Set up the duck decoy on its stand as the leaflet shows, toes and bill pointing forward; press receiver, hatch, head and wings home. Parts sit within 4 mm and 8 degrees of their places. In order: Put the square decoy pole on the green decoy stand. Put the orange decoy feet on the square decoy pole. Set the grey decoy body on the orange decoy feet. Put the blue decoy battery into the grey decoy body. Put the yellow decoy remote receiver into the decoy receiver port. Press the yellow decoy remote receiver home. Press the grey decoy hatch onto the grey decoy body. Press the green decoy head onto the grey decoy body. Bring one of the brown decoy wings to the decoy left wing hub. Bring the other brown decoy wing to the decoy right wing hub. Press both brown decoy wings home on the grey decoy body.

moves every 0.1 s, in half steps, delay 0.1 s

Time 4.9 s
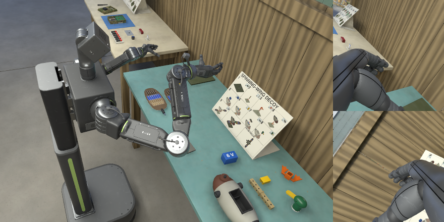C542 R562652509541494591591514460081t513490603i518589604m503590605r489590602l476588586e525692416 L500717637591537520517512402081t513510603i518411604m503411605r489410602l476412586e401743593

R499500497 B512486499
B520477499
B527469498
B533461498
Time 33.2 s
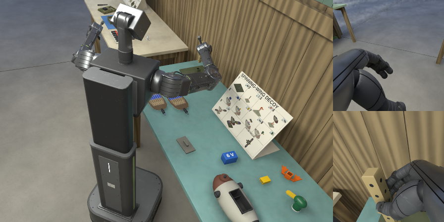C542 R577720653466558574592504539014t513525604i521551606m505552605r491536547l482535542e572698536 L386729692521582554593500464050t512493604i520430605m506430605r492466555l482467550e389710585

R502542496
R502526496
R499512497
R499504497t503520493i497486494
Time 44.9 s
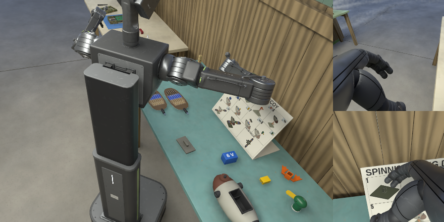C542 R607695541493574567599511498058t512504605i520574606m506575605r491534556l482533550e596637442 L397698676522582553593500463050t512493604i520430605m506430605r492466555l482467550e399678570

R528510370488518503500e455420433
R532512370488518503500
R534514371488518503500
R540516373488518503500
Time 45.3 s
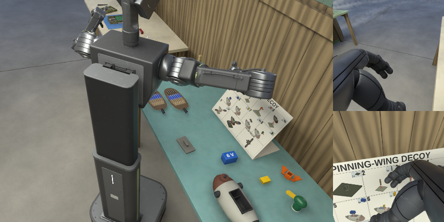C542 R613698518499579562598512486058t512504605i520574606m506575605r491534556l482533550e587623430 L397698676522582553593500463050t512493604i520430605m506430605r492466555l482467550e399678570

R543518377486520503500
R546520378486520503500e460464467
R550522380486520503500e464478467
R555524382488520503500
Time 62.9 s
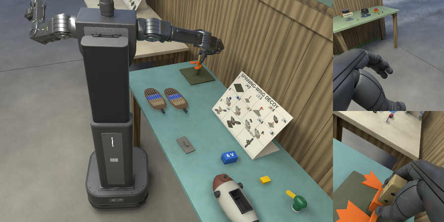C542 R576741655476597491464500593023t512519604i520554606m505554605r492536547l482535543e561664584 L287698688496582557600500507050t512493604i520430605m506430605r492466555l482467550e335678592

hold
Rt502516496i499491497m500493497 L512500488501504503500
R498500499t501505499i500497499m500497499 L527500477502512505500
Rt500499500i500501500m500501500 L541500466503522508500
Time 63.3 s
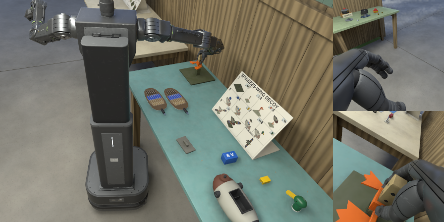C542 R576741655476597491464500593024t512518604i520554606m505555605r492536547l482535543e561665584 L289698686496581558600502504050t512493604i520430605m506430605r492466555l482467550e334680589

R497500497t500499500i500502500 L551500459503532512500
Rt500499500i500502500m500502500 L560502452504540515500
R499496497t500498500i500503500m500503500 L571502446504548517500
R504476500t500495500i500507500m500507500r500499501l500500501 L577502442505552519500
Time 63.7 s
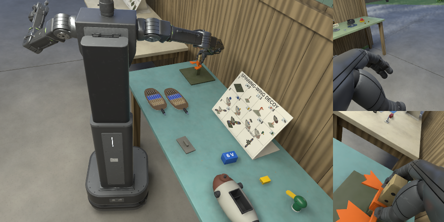C542 R576741655476597491463500593028t512516605i520557606m505557605r492536547l482535543e561665584 L300698678502580560598511482050t512493604i520430605m506430605r492466555l482467550e329686574

R510450502t500493500i500510500m500509500r500499504l501498502 L580502441505552519500e462492396
R516424503t501496500r500499503l501498505 L575502443505550518500
R517408505t501499500i500504500r500499505l500499503 L571502448504546515500
R503402503t501501500r500499504l500500502 L561504455503542512500
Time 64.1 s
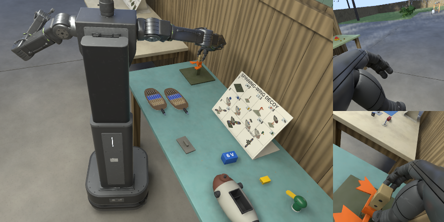C542 R578729656476597491464500593043t512511605i520566606m505566605r492535551l482533547e563659582 L314699668511579560586523454050t512493604i520430605m506430605r492466555l482467550e323684556

R478408501r500499504l500500501 L551502463503534512500
R436440496t500501500r500500502l501499502 L541502470503526508500
R402476490r500500502 L533500475502516505500
R382504486 L521500483
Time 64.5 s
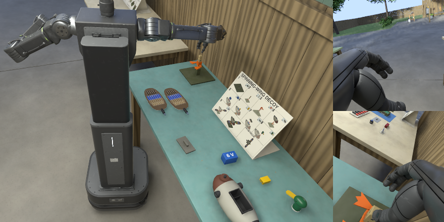C542 R569718656477597491464500593042t513512605i520566606m505566605r492534555l482532549e567650574 L322699663516579560575529441050t512493604i520430605m506430605r492466555l482467550e320681548

R382516486l500500501
R393518486
R407516488
R426512490
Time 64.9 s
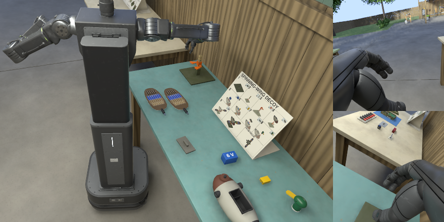C542 R550721653477597491464500593042t513512605i520566606m505566605r492534556l482532549e568646570 L323699662516579559575529440050t512493604i520430605m506430605r492466555l482467550e320681547

R442508492 L499500497500502500500
R466504494
R485500495
hold
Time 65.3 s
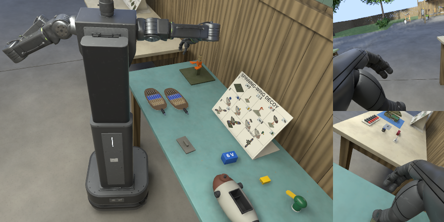C542 R542722653477597491464500593042t513512605i520566606m505566605r492534556l482532549e568646570 L323699662517579559574529440050t512493604i520430605m506430605r492466555l482467550e320681547

hold
hold
hold
hold
R501500498
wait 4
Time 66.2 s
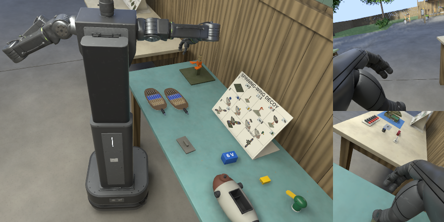C542 R543722653476597491464500593042t513512605i520566606m505566605r492534556l482532549e568646570 L323699662517579559574529440050t512493604i520430605m506430605r492466555l482467550e320681547

B499500496
B496500489
B494500480
B492499472
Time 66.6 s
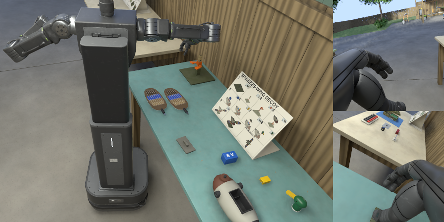C542 R546722648476597492467500594042t513512605i520566606m505566605r492534556l482532549e569646564 L327699665519579558572529437050t512493604i520430605m506430605r492466555l482467550e321681550

B489499464
B486499457
B484500451
B483500445
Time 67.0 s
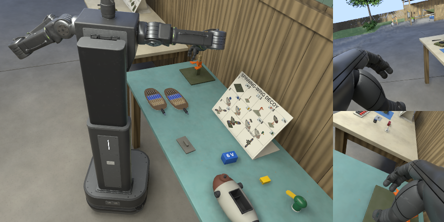C542 R561722628475597495479500598042t513512605i520566606m505566605r492534556l482532549e572646542 L346699672526579556563529429050t512493604i520430605m506430605r492466555l482467550e324681559

B481500438
B479499433
B478499429
B477500425
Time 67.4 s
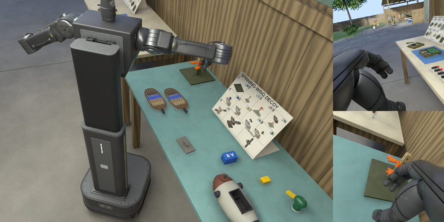C542 R578722593475597500499500600042t513512605i520566606m505566605r492534556l482532549e572646506 L376699680537579549548529417050t512493604i520430605m506430605r492466555l482467550e332681573

B476500422
B475500420
B475500419
R496498498 B475500418
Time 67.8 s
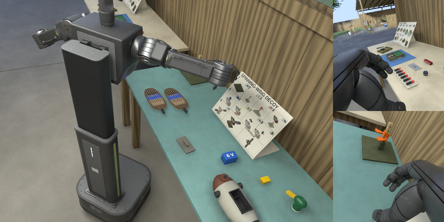C542 R588722547475597506523500597042t513512605i520566606m505566605r492534556l482532549e561646465 L413699680548579539526529408050t512493604i520430605m506430605r492466555l482467550e345681588

B475500418
B475500420
B475500422
B476500425
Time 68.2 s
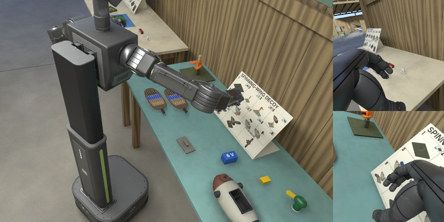C542 R587722499478597512547500589042t513512605i520566606m505566605r492534556l482532549e540646426 L450699671556579526503529404050t512493604i520430605m506430605r492466555l482467550e361681599

B478500428
B480499433
B481499438
B482500443
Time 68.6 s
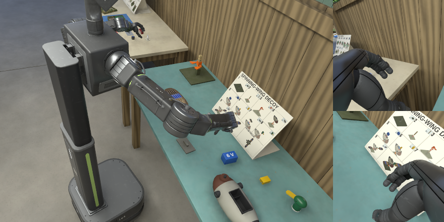C542 R577722461481597517564500577042t513512605i520566606m505566605r492534556l482532549e516647399 L479699657560579514483529406050t512493604i520430605m506430605r492466555l482467550e377681605

B484500450
B487499457
B489499464
B491500471
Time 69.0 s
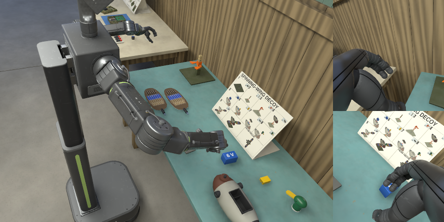C542 R566722437483597519574500567042t513512605i520566606m505566605r492534556l482532549e498647384 L496699645561579506470529409050t512493604i520430605m506430605r492466555l482467550e388681607

B494500479
B496500488
hold
hold
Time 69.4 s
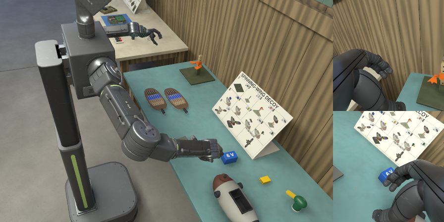C542 R562722430484597520577500564042t513512605i520566606m505566605r492534556l482532549e491647380 L501699641561579503466529411050t512493604i520430605m506430605r492466555l482467550e391681607

hold
hold
hold
R500498496m500501500
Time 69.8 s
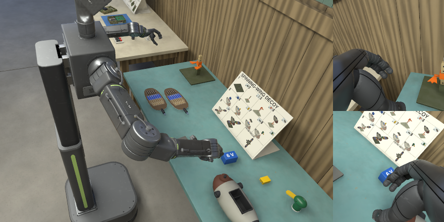C542 R562722430484597520577500564042t513512605i520566606m505566605r492534556l482532549e491646380 L501699641561579503467529410050t512493604i520430605m506430605r492466555l482467550e391681607

R512500483498502499500t500494500i500506500m500506500
R530504467497506497500t500488500i500511500m500512500
R549504447492510494500t500484500i500516500m500516500
R563502431488516493500t500485499m500515500
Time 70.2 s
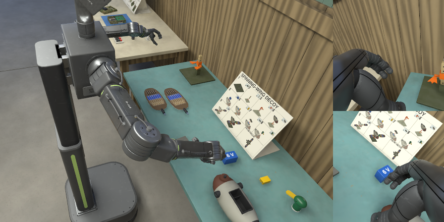C542 R567723425486597518578500562063t513502605i520577606m505577605r492534556l482532549e493648380 L500699641561579503467529410050t512493604i520430605m506430605r492466555l482467550e391681607

R572500420487518490500i500509499
R579500414485520489500
R579504412483522488500t500498500
R578510416483522488500
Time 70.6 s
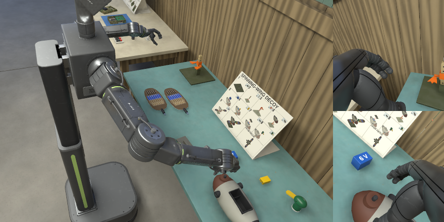C542 R581723410493599511585500552081t513492604i520586605m505586605r492534556l482532549e497653384 L500699641561579503467529410050t512493604i520430605m506430605r492466555l482467550e391681607

R567522427483522488500i500501500
R554534441483520488500
R536538461487516490500
R520536478
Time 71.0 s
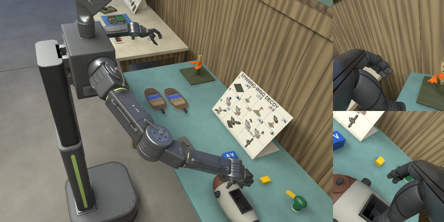C542 R592729398500600503591499542081t513492604i520587605m505586605r492534556l482532549e503659389 L501699641561579503467529410050t512493604i520430605m506430605r492466555l482467550e391681607

R507526490495504496500
R502514494497502497500
hold
hold
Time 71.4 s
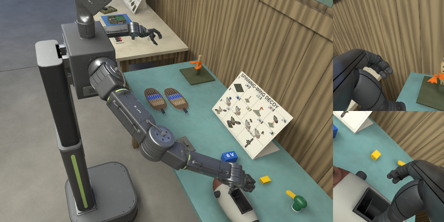C542 R593732397502600501592498540081t513492604i520587605m505586605r492534556l482532549e504662391 L500699641561579503467529410050t512493604i520430605m506430605r492466555l482467550e391681607

hold
R497514501t500504500i500498500m500497500
R497528501t500506500i500495500m500495500
R497538501t500506500m500495500
R497538501498502499500t500505500i500495500m500495500
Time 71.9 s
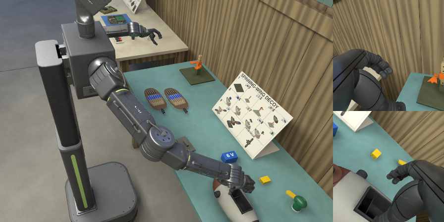C542 R593736397502600501592498540074t513497604i520583605m505583605r492534556l482532549e505664393 L500699641561579503467529410050t512493604i520430605m506430605r492466555l482467550e391681607

R499534502t500506500i500495500m500495500
R497530501t500506500i500495500m500495500
R497522501t500506500i500495500m500495500
R498516499t500506500i500495500m500495500
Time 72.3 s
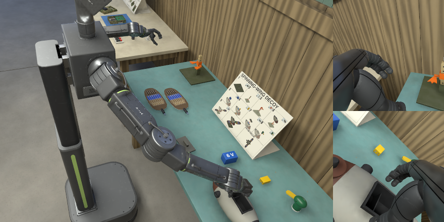C542 R593742397502600501592498539061t513503604i520577605m505577605r492534556l482532549e506668395 L500699641561579503467529410050t512493604i520430605m506430605r492466555l482467550e391681607

Rt500506500i500495500m500495500
Rt500505500i500495500m500495500
Rt499500500i500495500m500495500
Rt500499500i500495500m500495500
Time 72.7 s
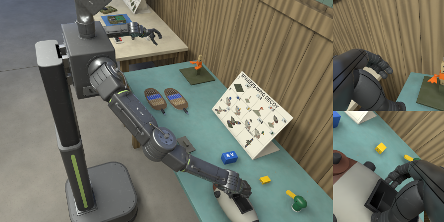C542 R594744397502600500592498539051t513508604i520571605m505571605r492534556l482532549e506669396 L500699641561579503467529410050t512493604i520430605m506430605r492466555l482467550e391681607

Rt500501500i500499500m500499500
Rt501512499i500496500m500497499r500500499l500501500
Rt501522497i499492499m500493498r500500497l500501498
Rt502527496i499489499m500489498l501500498
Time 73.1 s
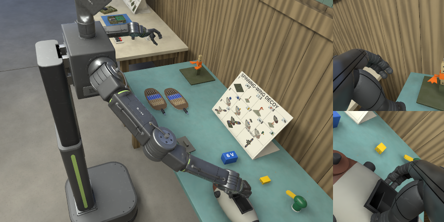C542 R594744397502600500592498539049t513509604i520569605m505570605r492534555l482533549e506669396 L500699641561579503467529410050t512493604i520430605m506430605r492466555l482467550e391681607

Rt501525496i499488499l501500498
Rt502525495i499487498m500487497r500500498l501500498
Rr500500498l500500498
R497496501r500500498l500500498
R497478503r500500498l500500498
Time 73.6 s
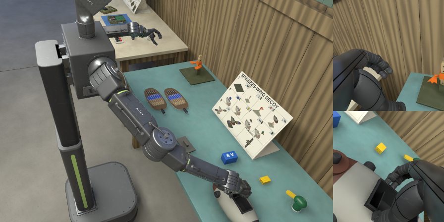C542 R594744397502600500592498539047t513510604i520569605m505569605r492534552l483533546e506669396 L500699641561579503467529410050t512493604i520430605m506430605r492466555l482467550e391681607

R495456507
R484434521500498500500r499500498l500501498e478442460
R467422540
R448430565
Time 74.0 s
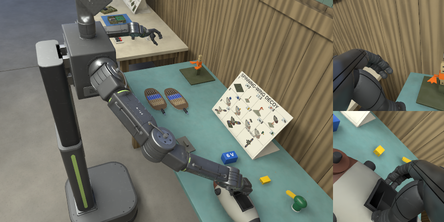C542 R593737399502600500592498540047t513510605i520569605m505569605r492534549l482533544e503660389 L501699640561579503466529411050t512493604i520430605m506430605r492466555l482467550e391681607

R436444583r500501499l500501499
R430458596502498501500
R430468601
R429476602
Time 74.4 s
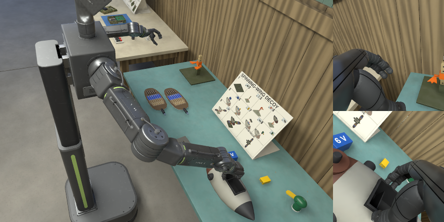C542 R582728414502600499592499540047t513510605i520569605m505569605r492534548l482535543e496651383 L500699641561579503467529410050t512493604i520430605m506430605r492466555l482467550e391681607

R428482602502498501500t501525495r500501499
R428484602
R427486603502496501500
R427488603
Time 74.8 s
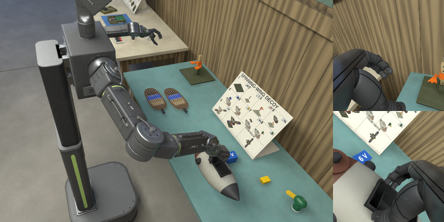C542 R567725434502600500591499541047t513510605i520569605m505569605r492535547l482535543e494649381 L501699641561579503467529410050t512493604i520430605m506430605r492466555l482467550e391681607

R428488602
R429490598
R431490594
R437488584500498500500
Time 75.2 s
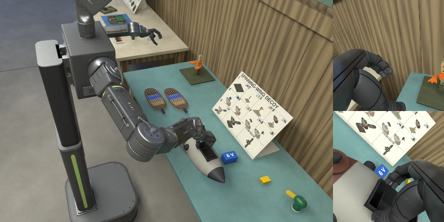C542 R556724450502600500591499542047t513510605i520569605m505569605r492535547l482535543e496652383 L501699641561579503467529410050t512493604i520430605m506430605r492466555l482467550e391681607

R447488573
R457488558
R467488545
R478490525
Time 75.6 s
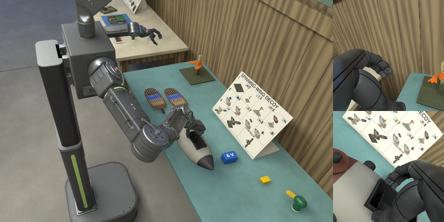C542 R547723463502600500590499543047t513510605i520569605m505569605r492535547l482535543e499656386 L500699641561579503467529410050t512493604i520430605m506430605r492466555l482467550e391681607

R489494510
hold
hold
hold
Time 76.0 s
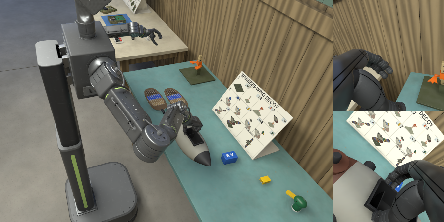C542 R546723465502600500590499543047t513510605i520569605m505569605r492535547l482535543e499657386 L500699641561579503467529410050t512493604i520430605m506430605r492466555l482467550e391681607

hold
B503501506
B507503516
B512504527
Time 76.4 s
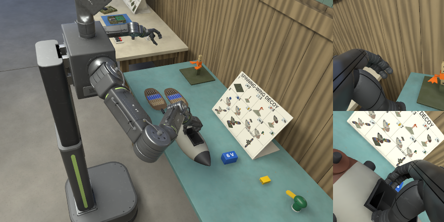C542 R546722467502600500590499544047t513510605i520569605m505569605r492535547l482535543e503657389 L499699642561579504468530410050t512493604i520430605m506430605r492466555l482467550e389681607

B518506538
B523508548
B526510557
B529512564
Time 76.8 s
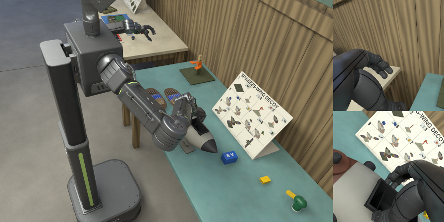C542 R555723489501600500584499555047t513510605i520569605m505569605r492535547l482535543e523657409 L486699657560579512479529407050t512493604i520430605m506430605r492466555l482467550e380681609

B531513570
B533513574
B534514577
B535514578
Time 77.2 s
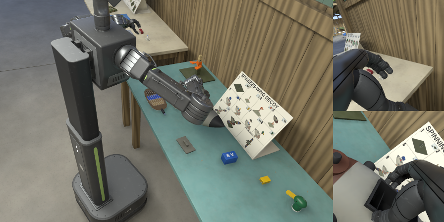C542 R561723531501600501570499572047t513510605i520569605m505569605r492535547l482535543e548657446 L457699679556579524500529404050t512493604i520430605m506430605r492466555l482467550e364681609

B535514576
B533513573
B531513569
B528511563
